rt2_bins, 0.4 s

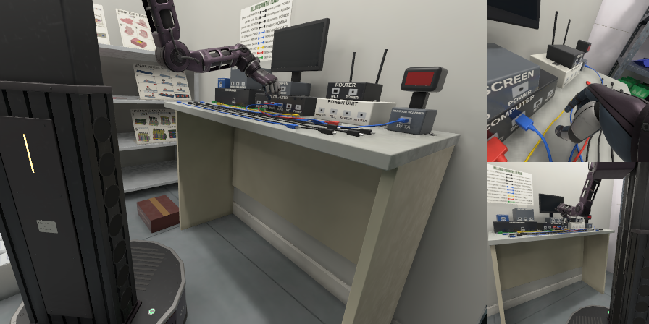R 327 -536 917, 27 -35 -90, -65 -75 9, 16, tips 12 19 104, 13 59 105, 5 36 60, -8 34 55, -18 33 48. Base. Camera -588 -476 939, 95 4 -31, 7 -100 6

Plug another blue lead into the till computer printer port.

0 84 124 129 134 168 168 209 128 129 128 128 128 128 128 128 129 128 128 128 128 128 129 128 128 128
